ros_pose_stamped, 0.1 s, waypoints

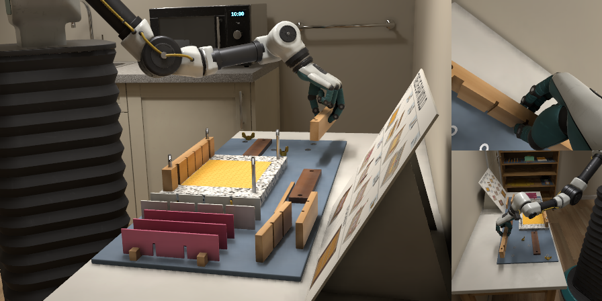R 593 -395 101, -1 0 -100, 73 -69 0, 14, tips 15 29 124, 23 59 125, 6 59 126, -10 41 57, -21 41 51. Base. Camera -229 -1624 387, 39 89 -24, 91 -41 -4
pose: {position: {x: 0.5930, y: -0.3953, z: 0.1012}, orientation: {x: -0.919, y: -0.395, z: 0.004, w: 0.001}}
gripper: {position: 0.0144}
thumb: {thumb_x: 0.0151, thumb_y: 0.0293, thumb_z: 0.1243}
index: {index_x: 0.0231, index_y: 0.0585, index_z: 0.1254}
middle: {middle_x: 0.0057, middle_y: 0.0588, middle_z: 0.1255}
ring: {ring_x: -0.0100, ring_y: 0.0406, ring_z: 0.0571}
little: {little_x: -0.0215, little_y: 0.0408, little_z: 0.0514}
base: {forward: 0.0000, left: 0.0000, turn_left: 0.000}

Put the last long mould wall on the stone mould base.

pose: {position: {x: 0.5928, y: -0.3951, z: 0.1018}, orientation: {x: -0.917, y: -0.399, z: 0.000, w: 0.001}}
gripper: {position: 0.0004}
thumb: {thumb_x: 0.0161, thumb_y: 0.0493, thumb_z: 0.1173}
index: {index_x: 0.0214, index_y: 0.0478, index_z: 0.1213}
middle: {middle_x: 0.0054, middle_y: 0.0496, middle_z: 0.1214}
ring: {ring_x: -0.0100, ring_y: 0.0426, ring_z: 0.0561}
little: {little_x: -0.0212, little_y: 0.0409, little_z: 0.0509}
base: {forward: -0.0006, left: -0.0006, turn_left: -0.001}
